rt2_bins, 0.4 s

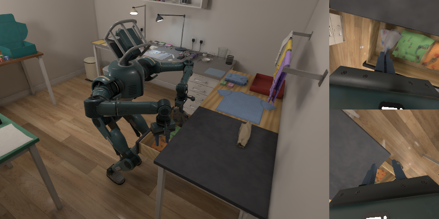R 499 -299 917, 1 1 -100, -58 -82 -1, 44. L 379 189 787, 1 22 -98, 0 -98 -22, 3. Base. Camera 826 -914 1592, -39 73 -57, 86 51 6

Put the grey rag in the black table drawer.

0 128 128 128 128 128 128 154 128 107 113 137 128 128 252 128 128 128
